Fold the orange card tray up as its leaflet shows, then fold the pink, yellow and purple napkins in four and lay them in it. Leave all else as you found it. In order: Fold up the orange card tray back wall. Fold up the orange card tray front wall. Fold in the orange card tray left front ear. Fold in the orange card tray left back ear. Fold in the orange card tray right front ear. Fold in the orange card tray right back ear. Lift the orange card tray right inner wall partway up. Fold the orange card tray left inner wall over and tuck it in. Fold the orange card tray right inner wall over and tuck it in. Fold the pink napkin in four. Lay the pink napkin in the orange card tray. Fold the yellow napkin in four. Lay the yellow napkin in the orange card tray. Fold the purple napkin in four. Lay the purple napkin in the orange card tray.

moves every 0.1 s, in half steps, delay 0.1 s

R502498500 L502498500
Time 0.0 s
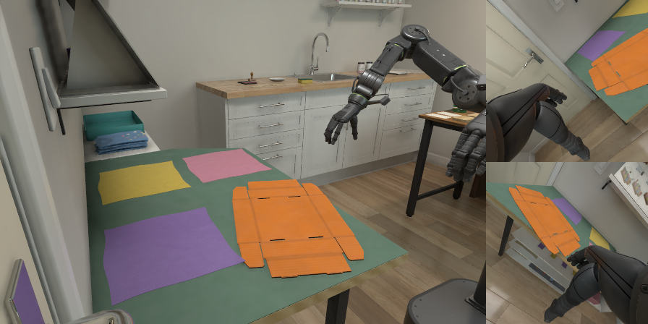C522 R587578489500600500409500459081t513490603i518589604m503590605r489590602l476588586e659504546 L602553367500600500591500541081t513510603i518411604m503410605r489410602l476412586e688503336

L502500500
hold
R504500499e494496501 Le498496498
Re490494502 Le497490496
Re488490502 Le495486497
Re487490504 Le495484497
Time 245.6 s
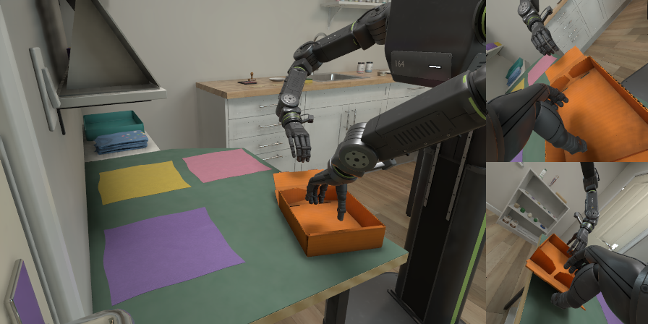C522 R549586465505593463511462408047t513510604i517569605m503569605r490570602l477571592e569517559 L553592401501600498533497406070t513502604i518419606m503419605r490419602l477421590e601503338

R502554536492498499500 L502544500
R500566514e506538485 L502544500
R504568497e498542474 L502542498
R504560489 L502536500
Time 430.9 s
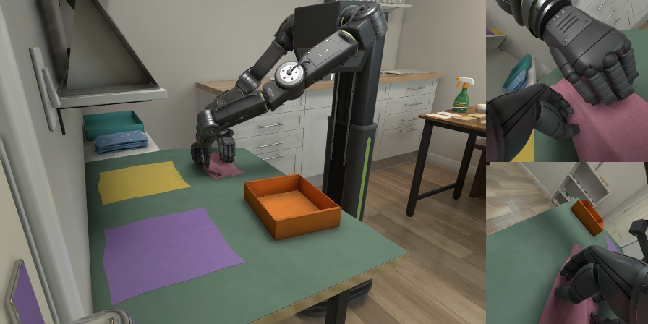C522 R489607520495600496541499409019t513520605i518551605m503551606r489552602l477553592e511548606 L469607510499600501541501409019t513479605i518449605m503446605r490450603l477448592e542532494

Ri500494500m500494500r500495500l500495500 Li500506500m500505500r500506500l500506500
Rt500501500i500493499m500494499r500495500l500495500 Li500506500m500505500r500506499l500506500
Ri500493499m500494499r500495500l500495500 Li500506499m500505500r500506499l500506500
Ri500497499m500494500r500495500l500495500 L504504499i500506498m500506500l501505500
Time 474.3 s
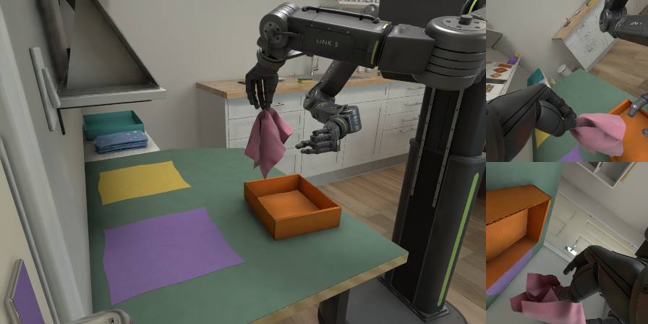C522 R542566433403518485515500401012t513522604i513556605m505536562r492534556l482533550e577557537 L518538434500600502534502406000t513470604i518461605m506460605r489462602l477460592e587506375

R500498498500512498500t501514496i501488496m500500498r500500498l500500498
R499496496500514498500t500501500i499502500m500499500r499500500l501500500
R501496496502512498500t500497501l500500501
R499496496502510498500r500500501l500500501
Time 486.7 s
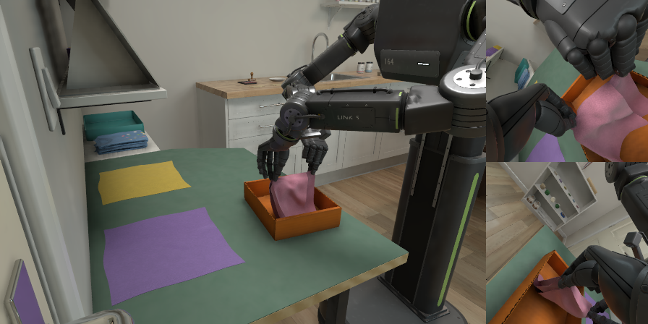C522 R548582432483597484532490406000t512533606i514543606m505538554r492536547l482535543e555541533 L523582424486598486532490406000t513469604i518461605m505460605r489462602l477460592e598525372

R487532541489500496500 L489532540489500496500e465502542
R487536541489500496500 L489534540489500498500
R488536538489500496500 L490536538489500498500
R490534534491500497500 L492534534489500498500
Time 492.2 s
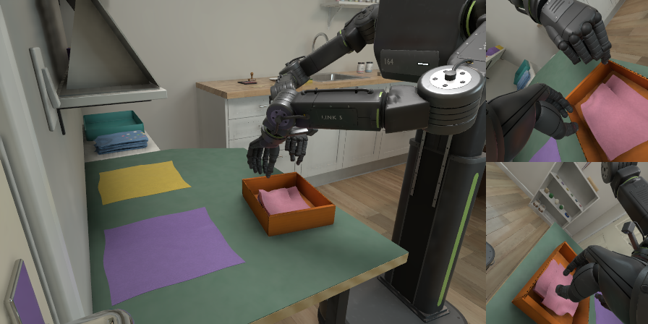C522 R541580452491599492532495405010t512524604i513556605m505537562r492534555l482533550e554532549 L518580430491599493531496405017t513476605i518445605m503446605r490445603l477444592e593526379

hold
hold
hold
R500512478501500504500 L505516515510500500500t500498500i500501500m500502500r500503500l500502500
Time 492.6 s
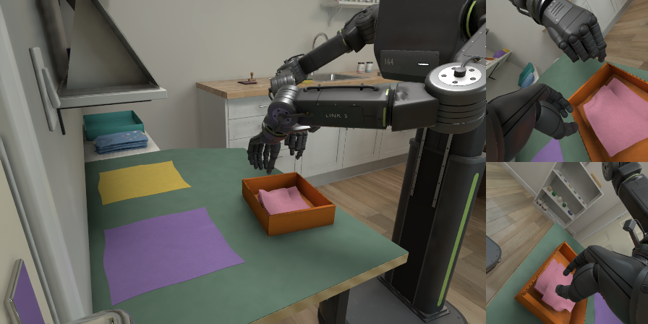C522 R541577453492600497531500405010t512524604i513556605m505537562r492534555l482533550e552530548 L519578428492600497531500405017t513476605i518445605m503446605r490445603l477444592e594525376

R499528456502500510500e490514455 L507534527519502503500t500495500i500504500m500505500r500506500l500506500
R498538440502502514500 L510548537525502504500t500495500m500505500
R497540436503504516500 L508550537527502506500t500495500i500504500m500506500r500506499l500506500
R497540436503504516500 L511552541527502506500t500495500i500505500m500506500r500506499l500506500
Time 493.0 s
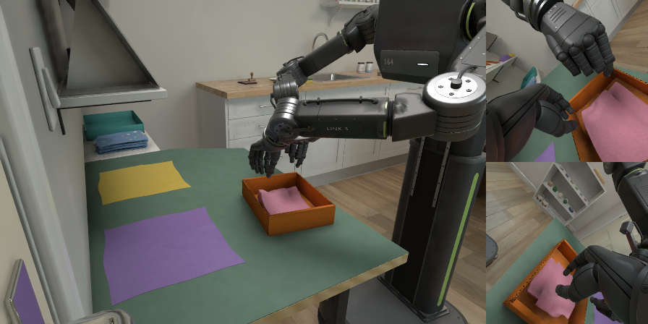C522 R540582446487599498531503405010t512524604i513556605m505537562r492534555l482533550e551532542 L519583433491599508530510405009t513471605i518449605m503450606r490450603l477449592e595529378

R498542438503502516500 L511550539527504506500t500495500m500506500r500506500l500506500
R499548445505502515500 L507550531523502506500t500495500i500505500m500505500r500505500
R500556453509500515500 L503548520519502507500t500495500i500505500
R501560459511500514500 L502546512517500505500i500505500
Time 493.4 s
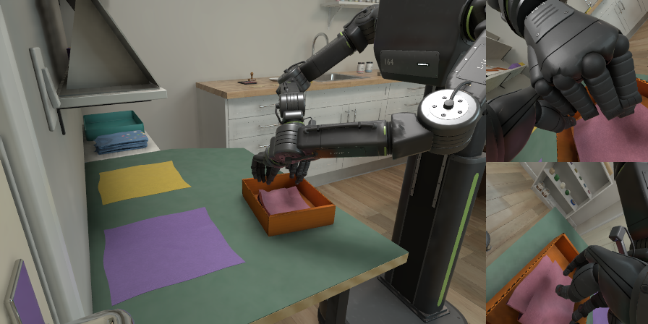C522 R539590436478598501529508405010t512524604i513556605m505537562r492534555l482533550e551537531 L520592440488597523528526408000t513466605i518454605m503457606r490457602l477455592e598537384

R502560463511500514500 L501546508515500506500t500495498i500503499m500502499
R502552475 L502542510511500504500t501488495i499506497m500504498
R502540488 L500538514t501487495i499507497
R501532496 L496534515t501492497i499505498m500504498r500504500l500503500
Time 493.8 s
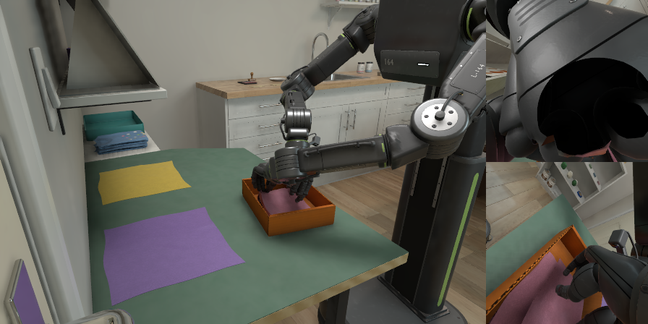C522 R538600430472596507528515405010t512524604i513556605m505537562r492534555l482533550e553540521 L520600441486594532527534410000t513463604i518456605m503459605r490458602l477456592e598542391

R502528498 L497532517t502483493i499510496m501506497l500505500
R502522500 L498522514t504473485i498516492m501509495
R504516499 L500512510t505471482i498518491m501509495
R506508501 Lt504473483
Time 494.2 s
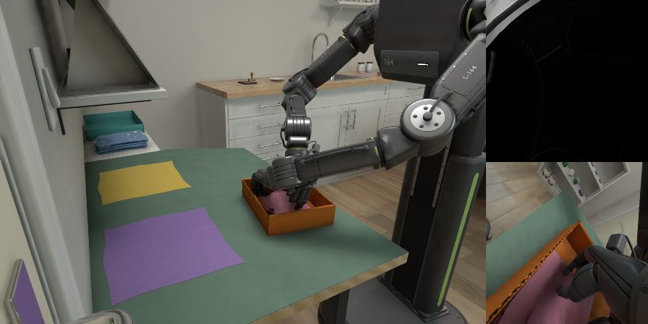C522 R538605430472596507528515405010t512524604i513556605m505537562r492534555l482533550e555542519 L519605444486594532527535410000t513459603i519456605m505460605r490461602l477460592e597543396

R511502502 L502500502t503474484i496517492
R515500506
R517500507
R517500507
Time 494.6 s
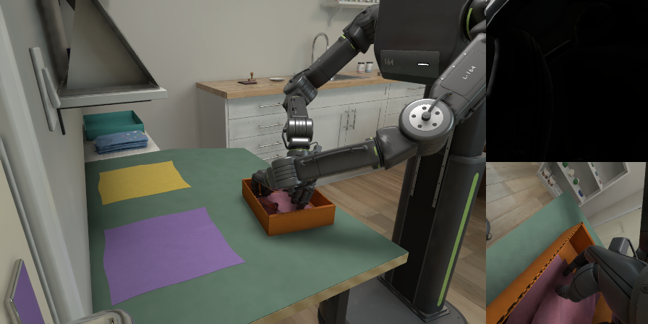C522 R540605430471596506528515405010t512524604i513555605m505537562r492534555l482533550e555543520 L519606444486594532527534410000t514459603i520456606m506460605r490462602l477461592e596544397

R515500508
R515500508
R515500508
R517500505
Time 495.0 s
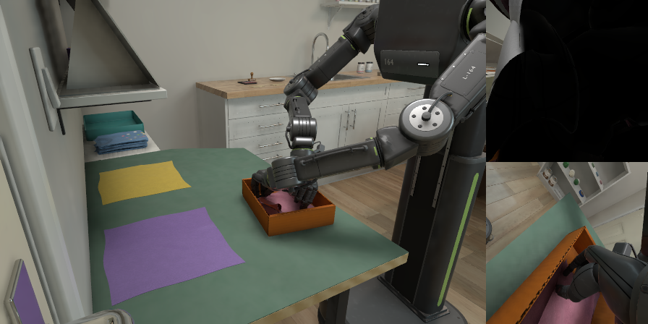C522 R542605431471596507528515405009t512524604i513555605m505537562r492534555l482533550e556543521 L519606444486594532527534410000t514459603i520456606m506460605r490462602l477461592e596544397

R515498506 L502496500
R511482504i500501501 L504480497
R505462505 L503464493
R497444517497500494500 L504446487493500497500e503478457
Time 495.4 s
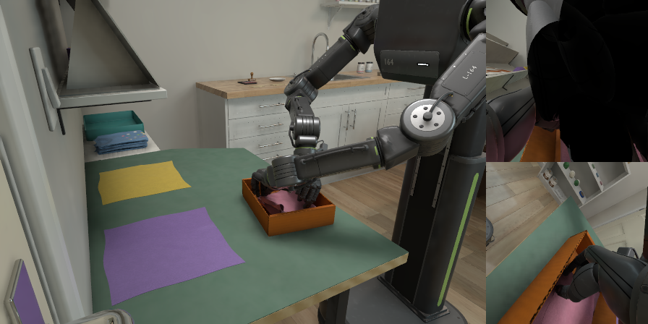C522 R544604432471596507528515405010t512524604i513556606m505537562r492534555l482533550e556544522 L519604444486594531527534410000t514459603i520456606m506460605r490462602l477461592e597544397

R493434532496500489500 L503436479487500492500e496466450
R489432544493500485500i500499499 L502430475482500491500e489456449
R486432549493500483500 L502430473482500489500e486454454
R484432549493500481500 L502428473482502489500
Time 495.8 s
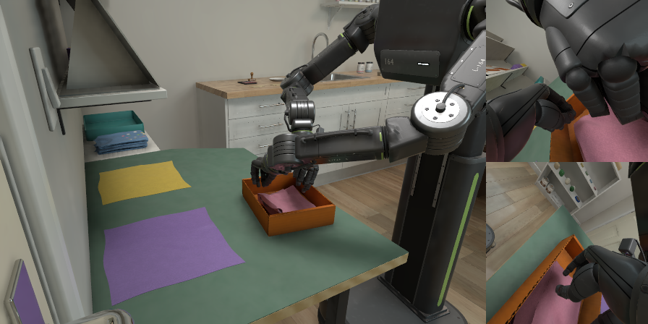C522 R543593437477597504529511405010t512524604i513555606m505537562r492534555l482533550e554540529 L520594440489596524528526408000t514459603i520456606m506460605r490462602l477461592e597539388

R486432549493500481500 L504430473482502489500t502477486i497516492m498506496r500496500l500496500
R488432549493502481500 L503430471482502489500t500485492i498510495m497503498
R488434547493502483500 L502432473482500489500t499494497i499506498m497501500
R492454534494502487500 L501452482487500492500t499502500i500502500m498499501
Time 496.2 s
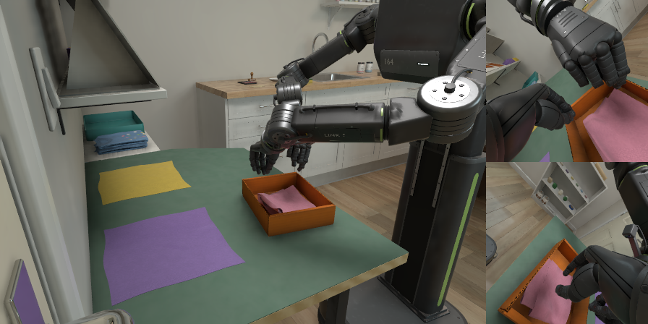C522 R541582445488599499529503404010t512524604i513555605m505537563r492534555l482533550e551534539 L520582435495599513529514405000t513458603i519455606m504460604r490459602l478457592e595531381

R497476519497500492500 Lt499502500
Lt500502499
Lt500500499
Li500502499
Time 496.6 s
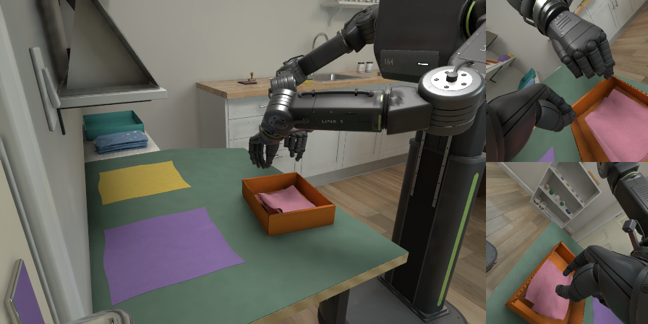C522 R540577449492600497529499404010t512524604i513555605m505537563r492534555l482533550e551531544 L520577433498600508529509405000t512461603i519455606m503460605r490458602l477457592e593527379

hold
hold
B501498500
B503492501
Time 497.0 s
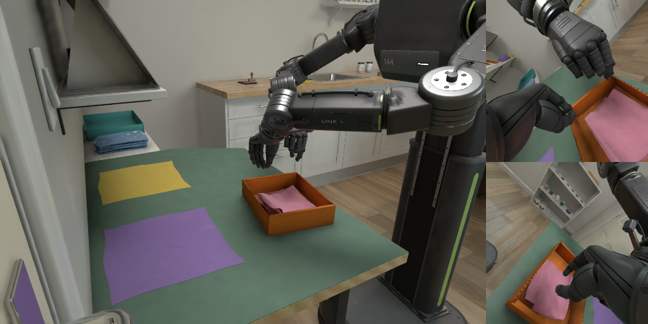C522 R540577449492600497529500404010t512524604i513555605m505537563r492534555l482533550e551531544 L519577433498600509529509405000t512462602i519455606m503460605r490458602l477457592e593526379

B506483502
B510474503
B514467504
B517459504
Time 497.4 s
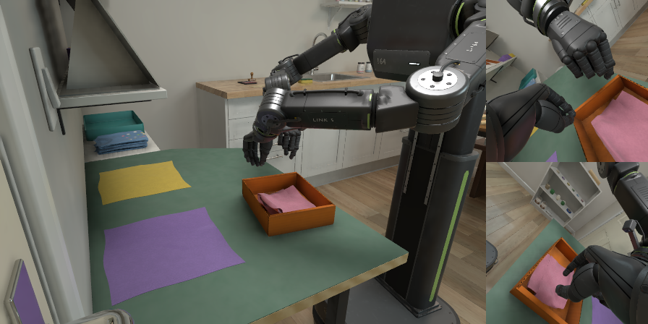C522 R535577454492600497530500405010t512524604i513555605m505537563r492534555l482533550e546531548 L514577438497600509530509405000t512462602i519455606m503460605r490458602l477457592e589527384

B519452505
L502498502 B522447506
Li499502499 B524443507
Lt500498500m501500500 B525439507
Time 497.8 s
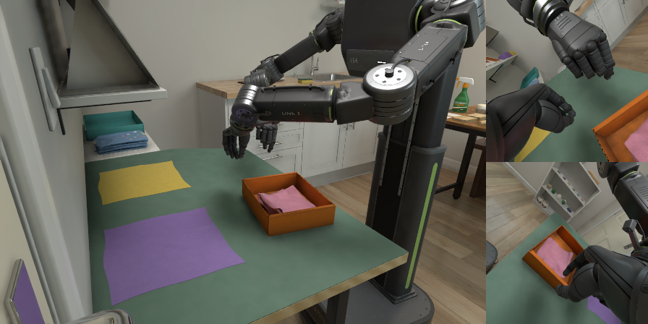C522 R520577469492600497531500405010t512524604i513555605m505537563r492534555l482533550e531531563 L499577453497600509531509405000t512462602i519455606m503460605r490458602l477457592e576527399

B526436507
B527435507
B527435507
B526437507
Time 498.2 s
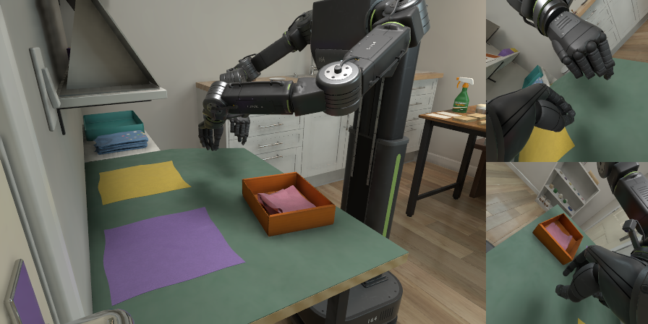C522 R500577489492600497533500406010t512524604i513555605m505537563r492534555l482533550e509531582 L480577472497600508533509406000t513461603i518454606m504460605r490458602l477457592e558527419

B525439507
Lt500499499 B523443507
B521448506
B519454505
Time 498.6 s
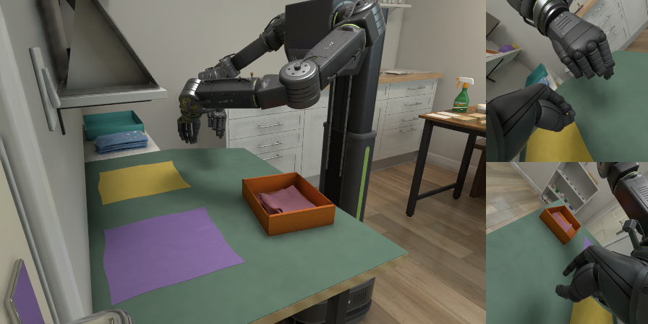C522 R481577507493600497535499406010t512524604i513555605m505537563r492534555l482533550e488531600 L461577490497600508535509407000t513461603i518454606m504460605r490458602l477457592e540526438

B517460504
B513468504
B510476503
B506485502
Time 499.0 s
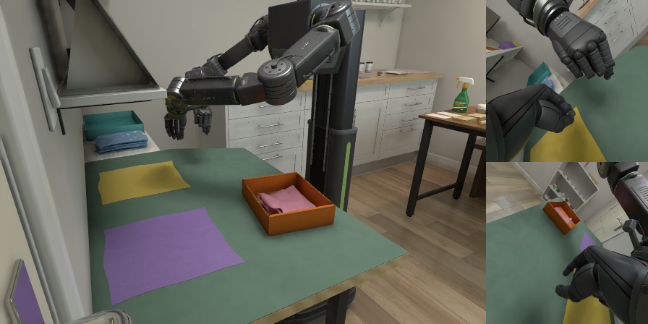C522 R469577517493600496536499407010t512524604i513555605m505537563r492534555l482533550e474531612 L449578500497600508536509407000t513461602i518455606m504460605r490458602l477457592e528526451

B503493500
hold
R504498497
hold
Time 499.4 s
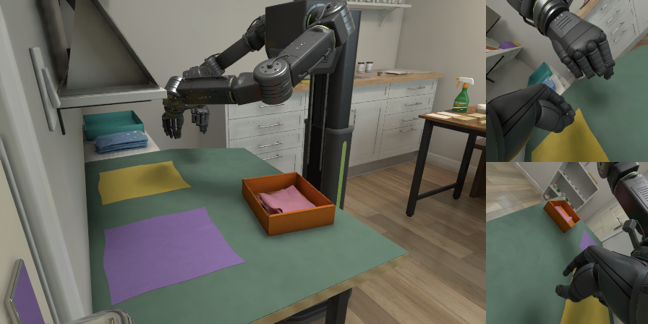C522 R467577519492600497536500407010t512524604i513555605m505537563r492534555l482533550e470531614 L448577502497600508537509407000t513461602i518455606m504460605r490458602l477457592e525527453

hold
hold
Rt500497501i500505502m500500503
Rt500487502i500513502m499500514r500497508l500499503 Lt499499500
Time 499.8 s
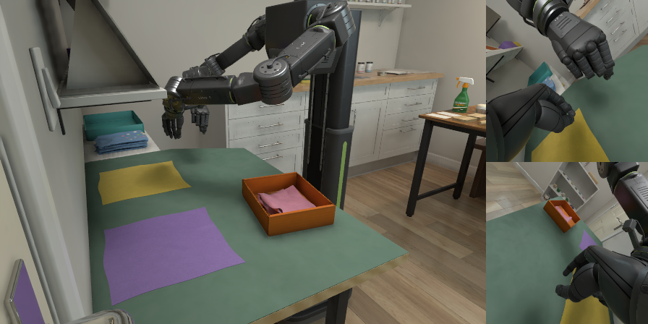C522 R467577519493600497536500407010t512524604i513555605m505537563r492534555l482533550e470531614 L447577502497600508537509407000t513461602i518455606m504460605r490458602l477457592e525527454

R504498499t500476501i500525501m498521536r499508532l501499519
Rt500471498i502526498m498542538r496530545l498516537
Rt500477497i502521497m499550527r498554537l494545536
Rm500536508l492550519 Li500502500m499499500
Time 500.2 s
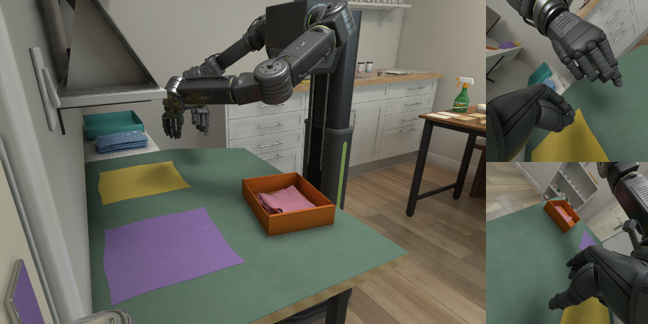C522 R467577519492600497536500407061t512499605i514582606m503562602r490548595l482537579e470531614 L447577502497600508537509407000t513461603i518455606m504460605r490458602l477457592e525526454

Ri503506499m500518501r500530502l495539500
Rr501513498l500516495
Rr500506499l501506497
Rt501502501i501498501m500498500r500499499l501500500
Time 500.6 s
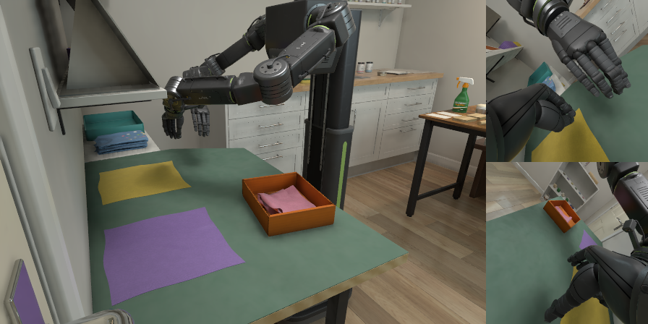C522 R467577519492600497536500407081t512490603i517588604m503589606r489589603l476584588e470531614 L447577502497600508537509407000t512461603i519455606m503459605r490458602l477457592e525527454

R494500501498506500500t500507502i501494501m500492500r500492500l500495502 L503500493500494500500t500504500i500497500m500496500r500496501l499496500
R486502500498512498500t500511501i500488500m500488499r500489500l500494503 L502502488500486502500t500514501i500493500m500489501r500490501l498488501
R471506499495522497500t500512501i500489500m500489500r500488500l500493503 L500504476500476502500t499521501i501486500m500481502r500487500l499485500
R461508498495530497500t500510500i500490500m500489500r500489500l500492502 L499506468502466502500t500518501i500485500m501488500r500485500l500487500
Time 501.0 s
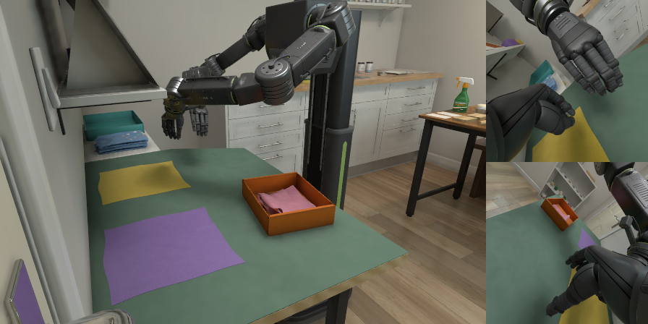C522 R465577519493600496532499405069t512498605i518578606m503580605r490580602l477580590e470531615 L447578500496600508541509409004t512468603i519451606m503453605r490452603l476450593e526527453

R455510497493536497500t500509499i500489500m500488500r500489500l500488502 L500508464502462502500i499490499m501490499r500490499
R453510498493538497500t500509500i500488500m500488500r500488500l500486501 L500508462502458502500i499496499r500494500l501495499
R451510498491538495500t500510500i500489500m500488500r500489500l500494500 L499508460502458502500m500497500
R451510498491538495500t500510500i500495500m500495500r500495500l500496500 L500508462503458504500
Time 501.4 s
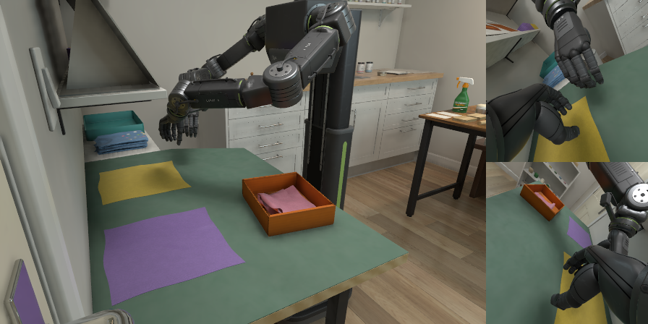C522 R457579518494600494512495401044t513509605i517565605m503566605r490566602l477566592e472533616 L447579494494599508561510421030t512482604i518439605m504440605r490440602l477439592e531528449

R451510498491540497500t500501500i500499500m500499500r500496500l500498500 L500510462503460504500t500499501i499501500
R453510498493540497500t501507499i500494499m500497499 L498508462501460504500
R453510498493538497500t500501500i500498500m500498500 L498508462500458502500
R453510498493538497500t500505499i500497499 L498510462500458502500
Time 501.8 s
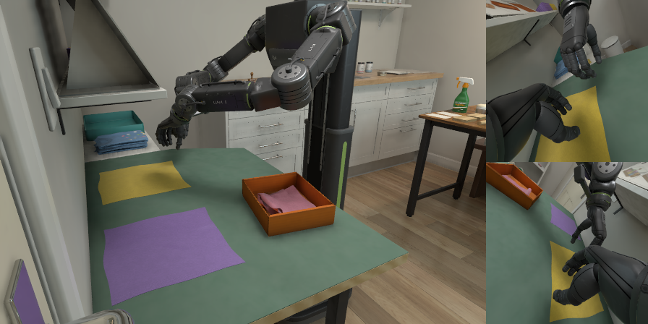C522 R448581518495599490488490401031t513516605i517560605m503561605r490561602l477563592e473535616 L446581487490599507578512438030t512482605i517440605m503440605r490439602l477438591e536529445

R453512496493538497500t501515496i500493498m500495499 L496510464502458502500e515504491
R452512494493538497500t500501500i500501500m500499500 L494512463502458502500e511506496
R450514490497538496500 L490512463500460502500
R449516488502540498500m500502501 L488516464500460498500
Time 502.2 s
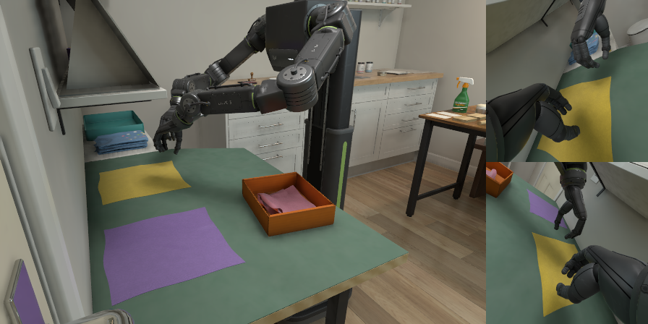C522 R440584517496599488466487407021t513524603i517556604m503558605r490560602l477563592e475538614 L444583480488599506591513460029t512481605i517440605m503440605r490439602l477438591e539529443

R447518485504540497500 L484518464499460496500
R446520483504540497500m500501500 L480520465499458494500
R446520483504538497500 L476522466499458494500
R448520482506538497500 L476522466499458494500
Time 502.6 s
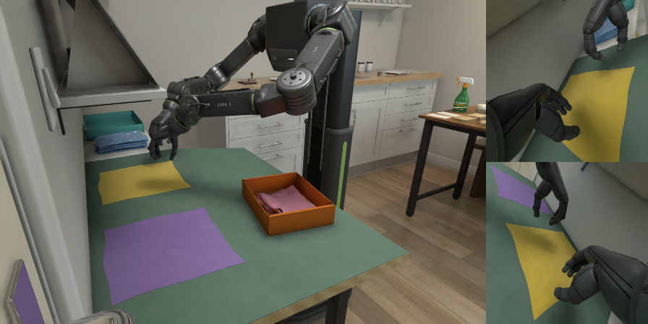C522 R430587515496599490445490417028t513519604i517560605m503560605r490560602l477563592e476541608 L441586474490599503598511483029t512481605i517440605m503440605r490439602l477438591e539532445

R448520482506538499500 L474522468499458494500
R448520480506540499500 L474522468499458494500
R448522480506540497500 L474522468499458494500
R446520481506540497500 L474522466499460494500
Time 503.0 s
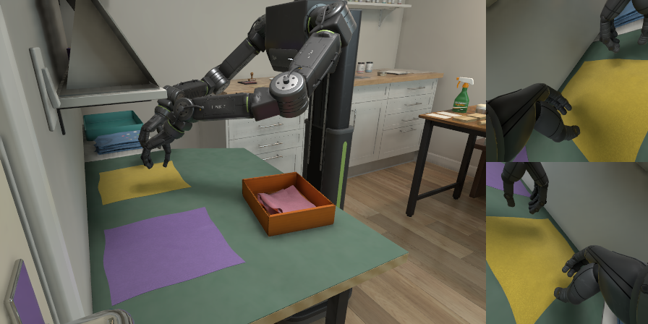C522 R421591512496600494427494432029t513519604i517560605m503560605r490560602l477563592e476543597 L436591468493600501599507508029t512481605i517440605m503440605r490439602l477438591e535535451

R446520481506540497500 L474522466499460494500
R448520482506538499500 L474522468499460494500
R457516485504532499500 L479518471499464494500
R467512487504526499500 L484514478499472496500
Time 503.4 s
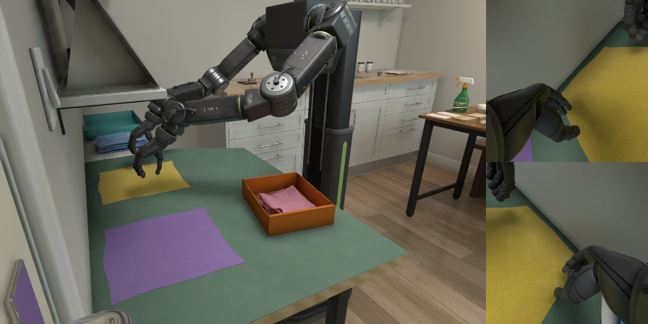C522 R411595509498600498413498450029t513519604i517560605m503560605r490560602l477563592e476541584 L431595462497600500595503532029t512481605i517440605m503440605r490439602l477438591e529536457

R483506493502516500500 L492506487
L497502496498492498500
hold
hold
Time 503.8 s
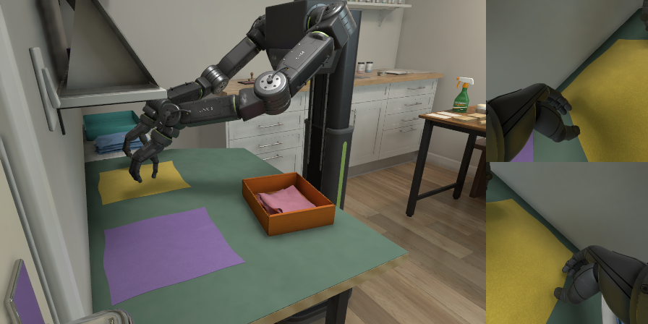C522 R407597507499600499409499458029t513519604i517560605m503560605r490560602l477563592e475539576 L430596459499600500591501541029t512481605i517440605m503440605r490439602l477438591e525535461

hold
hold
R498516502 L504518499
R496534503 L504536499500500502500
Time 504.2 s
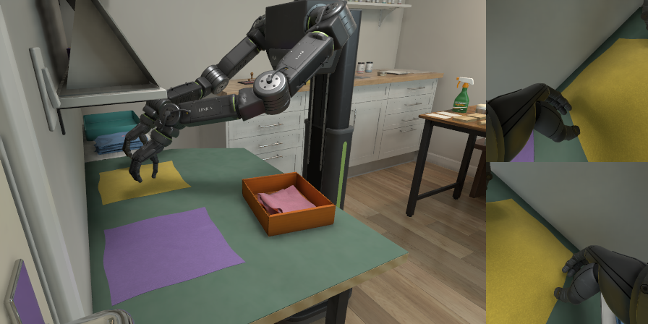C522 R407597507498600499409498458029t513519604i517560605m503560605r490560602l477563592e475539576 L430597459499600499591502541029t512481605i517440605m503440605r490439602l477438591e525535462

R497548505 L504550499
R497548505 L504550499
R499534504 L502534502
R501516504500502502500 L504516501500500500500
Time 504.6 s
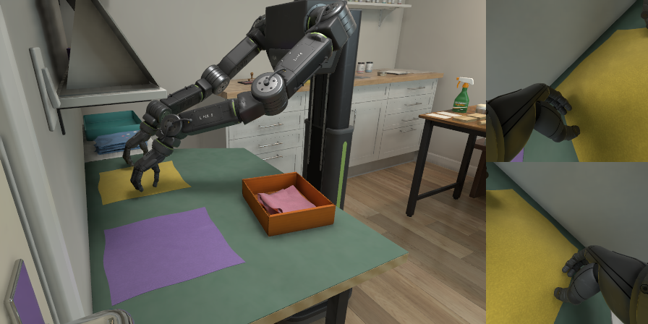C522 R406605508499600499409499458029t513519604i517560605m503560605r490560602l477563592e477538572 L430605459498600499591502541029t512481605i517440605m503440605r490439602l477438591e524537465

R502502502
hold
R502496502500500500500
hold
hold
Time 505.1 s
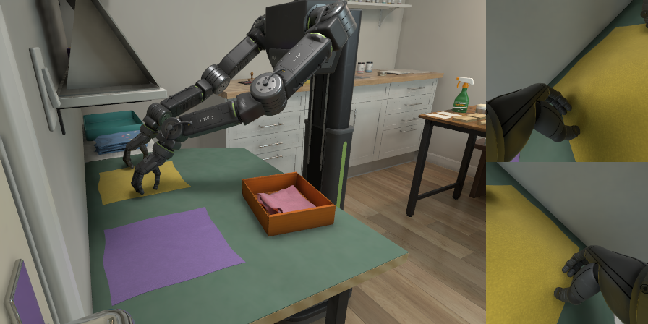C522 R406606508498600499409498459029t513519604i517560605m503560605r490560602l477563592e477538570 L430606459498600499591502541029t512481605i517440605m503440605r490439602l477438591e523537467

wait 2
R505496503
L502496502
R505496503
hold
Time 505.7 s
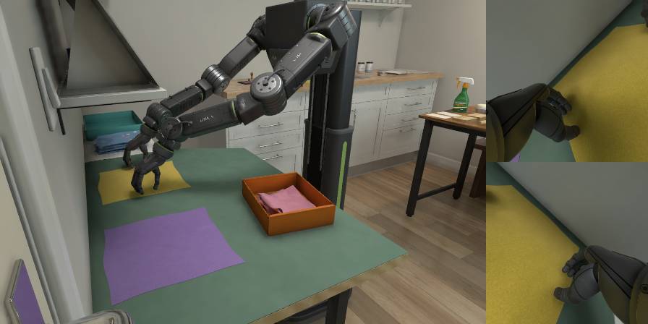C522 R406606508498600499409498459029t513519604i517560605m503560605r490560602l477563592e477538571 L430606459498600499591502541029t512481605i517440605m503440605r490439602l477438591e523537467

L502498502
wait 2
R502500502 L502500502
R502504502 L502506502
R502508502 L502510502
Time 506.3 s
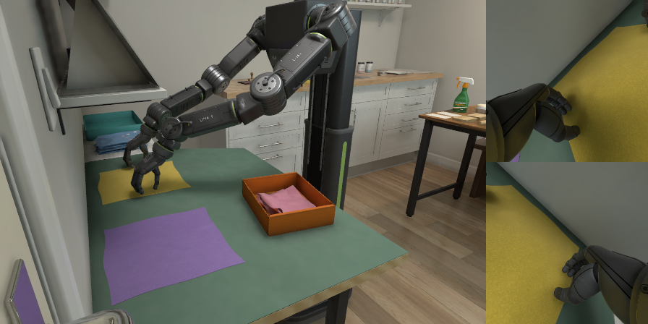C522 R406606508498600499409498459029t513519604i517560605m503560605r490560602l477563592e477538571 L430606459498600499591502541029t512481605i517440605m503440605r490439602l477438591e523537467

R504506501 L502510500
R504506501 L504508499
hold
R502504502 L504506501
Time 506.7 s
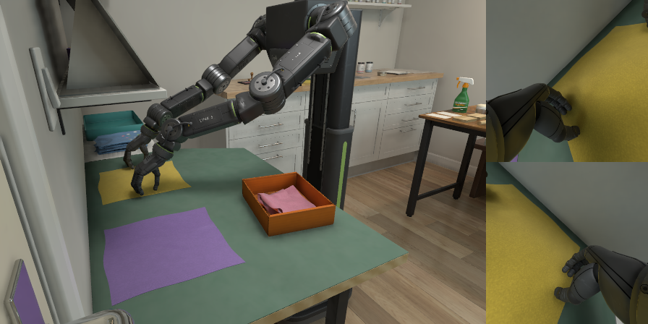C522 R406607508498600499409498459028t513519604i517560605m503560605r490560602l477563592e477538570 L430607459498600499591502541029t512482605i517440605m503440605r490439602l477438591e522536468

hold
R502506502t500498500
L502506500t501500500
Rt500498501
